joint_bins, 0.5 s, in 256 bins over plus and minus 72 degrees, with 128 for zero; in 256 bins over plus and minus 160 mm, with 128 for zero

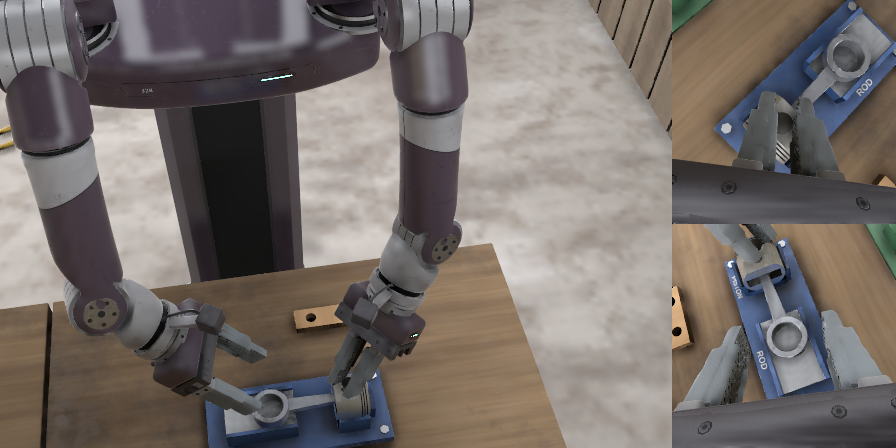R joints -4 37 65 54 80 42 35, 476 -13 125, 14 67 -73, 98 -20 0, 60. L joints 4 39 57 73 108 32 17, 480 107 94, 35 -48 -80, -81 -59 0, 17. Torso joints 860. Base. Camera 1012 3 1052, -63 11 -77, 17 99 0

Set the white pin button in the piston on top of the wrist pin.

128 128 128 128 128 128 128 164 127 131 129 125 130 128 126 0 128 128 128 128
